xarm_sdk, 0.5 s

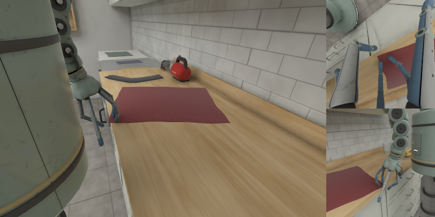R 340 41 903, 28 -23 -93, 71 -60 36, 47, tips 0 -27 192, 136 -44 168, 18 25 192, -18 25 192, -134 -44 170. Camera -98 -367 1261, 82 33 -47, 39 -92 3
arm.set_servo_cartesian([340.3, 41.4, 903.3, 158.6, -0.2, 49.6])
arm.set_gripper_position(219)
arm.move_thumb(0.0, -27.0, 191.9)
arm.move_index(136.3, -44.3, 167.5)
arm.move_middle(18.5, 25.4, 192.2)
arm.move_ring(-18.0, 24.8, 191.9)
arm.move_little(-134.1, -43.6, 169.5)

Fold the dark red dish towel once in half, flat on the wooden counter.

arm.set_servo_cartesian([336.7, 44.5, 904.4, 159.0, -0.1, 49.6])
arm.set_gripper_position(134)
arm.move_thumb(0.0, -17.4, 191.1)
arm.move_index(139.2, -45.6, 164.7)
arm.move_middle(12.2, 17.3, 191.0)
arm.move_ring(-12.6, 17.4, 191.4)
arm.move_little(-137.5, -45.0, 166.0)
